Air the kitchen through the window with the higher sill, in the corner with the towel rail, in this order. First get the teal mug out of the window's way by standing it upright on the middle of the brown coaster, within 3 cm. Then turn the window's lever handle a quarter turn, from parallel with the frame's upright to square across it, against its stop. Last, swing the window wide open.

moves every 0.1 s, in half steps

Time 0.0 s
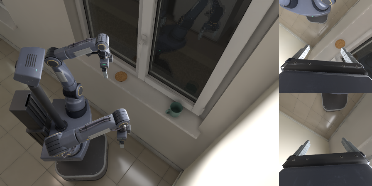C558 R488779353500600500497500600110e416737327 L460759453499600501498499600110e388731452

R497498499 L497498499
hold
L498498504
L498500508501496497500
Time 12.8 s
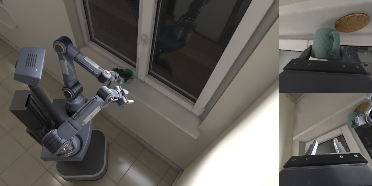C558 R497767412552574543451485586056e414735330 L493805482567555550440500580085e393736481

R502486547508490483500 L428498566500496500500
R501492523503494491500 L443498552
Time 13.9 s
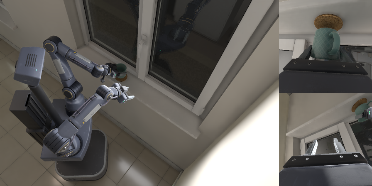C558 R498766417555569547447485583056e415735331 L482805492566555551438500579085e376741486

R496498498
R496498498
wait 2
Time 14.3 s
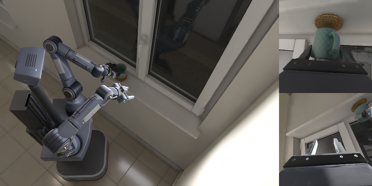C558 R498766417555569547447485583056e415735331 L482805492566555551438500579085e376741486

L500512500
L501524502
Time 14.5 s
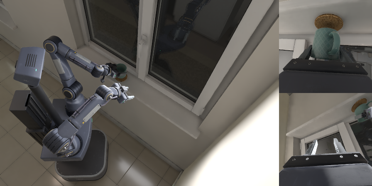C558 R498766417555569547447485583056e415735331 L482806492566555551438500579085e377741486

L502530503
L501526504
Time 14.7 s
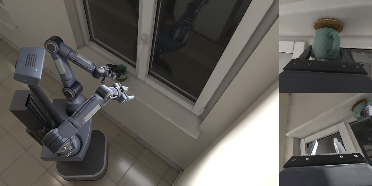C558 R498766417554570547447485583056e415735331 L483809493566555551438500579085e379740485

L499516503
hold
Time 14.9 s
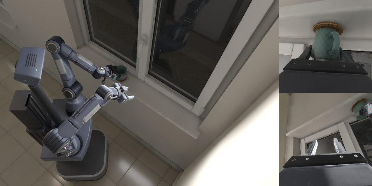C558 R498766417554570547447485583056e415735331 L483811493566555551438500579085e381739485

hold
L497500499500500500524
hold
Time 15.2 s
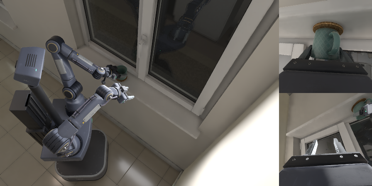C558 R498766417554569547447485583056e415735331 L483811493566555551438500579085e381739485

hold
hold
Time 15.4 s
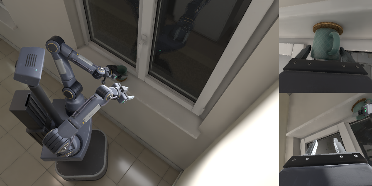C558 R498766417554569547447485583056e415735331 L483811493566555551438500579106e381739485

hold
hold
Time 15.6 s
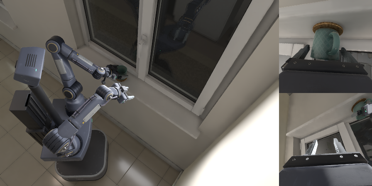C558 R498766417554569547447485583056e415735331 L483811493566555551438500579109e381739485

R498498501 L495496496
R499494517503496493500 L485488488
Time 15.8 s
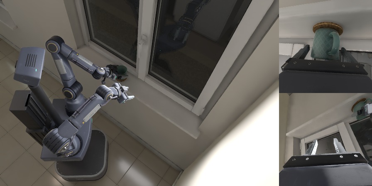C558 R498766417555569547447485583056e415735331 L482811493566555551438500579109e380739485

R502490537506492487500 L471476478
R504484557510488482500 L457464471
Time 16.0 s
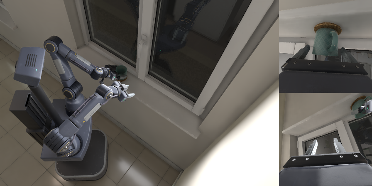C558 R499764422557565551443487581056e416735331 L479808490566555551438500579109e377740486

R505480573514484477500 L446458466
R505478580515482471500 L436456472
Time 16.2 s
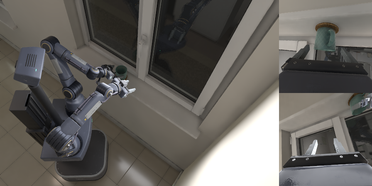C558 R499762430559557557437488577056e418735333 L473804487566555551438501579109e371743488

R506478582515482471500 L429456482
R506478582515482471500 L420458498
